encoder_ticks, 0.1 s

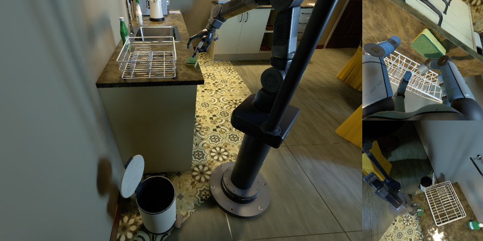R joints 15 7 2 107 27 45 -147, 546 -44 998, 44 23 -87, -46 89 0, 120, tips 0 -68 147, -2 0 127, 0 68 147, -52 0 147. Camera -151 903 1423, 50 -57 -65, -75 -66 0
2222,2133,2068,3263,2354,2565,380,120,0,-68,147,-2,0,127,0,68,147,-52,0,147

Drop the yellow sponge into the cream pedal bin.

2214,2169,2079,3284,2371,2507,364,121,0,-69,147,-12,0,116,0,68,147,-51,0,147
